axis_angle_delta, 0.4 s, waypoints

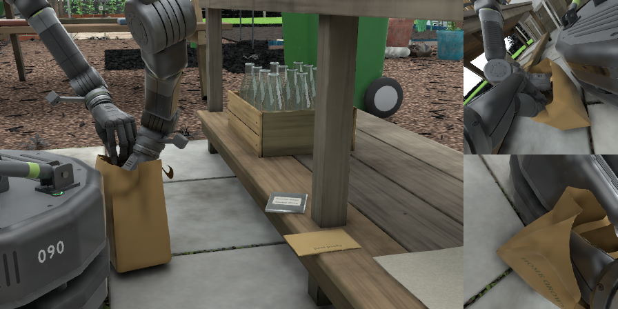R 335 -122 99, 13 -4 -99, -93 33 -13, 0, tips 11 41 125, 24 51 126, 7 56 127, -10 41 60, -21 41 55. L 379 -28 206, -12 -32 -94, 33 88 -34, 0, tips 13 -40 124, 21 -46 124, 4 -47 125, -12 -47 122, -27 -49 109. Camera -448 -853 550, 81 51 -28, 53 -85 -1

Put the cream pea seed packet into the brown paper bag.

right position: 0.1 0.0 0.8; gripper: 3.7; thumb: 0.4 -2.0 -0.1; index: 0.0 2.2 0.0; middle: -0.1 1.6 -0.2; ring: 0.0 -0.1 0.5; little: 0.0 -0.1 0.4
left position: 0.0 0.0 0.0; rotation: 0.91 -0.05 0.41 0.1; thumb: 0.3 -1.4 -0.5; index: -0.1 0.6 -0.3; middle: 0.0 0.3 -0.2; ring: 0.0 -0.1 0.0; little: 0.0 0.0 0.0
